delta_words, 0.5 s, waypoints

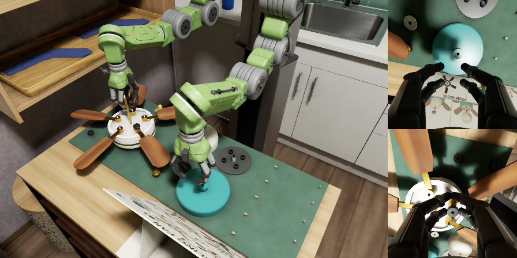R -269 657 835, 0 100 0, 42 0 91, 0, tips 19 -9 146, 18 4 146, -18 19 147, -18 -18 146. L -19 648 496, 0 100 0, 92 0 -40, 31, tips 19 23 146, 18 -24 147, -18 -23 146, -18 24 147. Base. Camera 786, -2 69 72, 100 3 0

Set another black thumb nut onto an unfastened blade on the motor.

R left 1 down 6 near 1 tipaway 0 open 1t500503499i500496499m500495499r500505499 L right 0 tipaway 0 open 1i500500500m500500500r500500499 B500500500
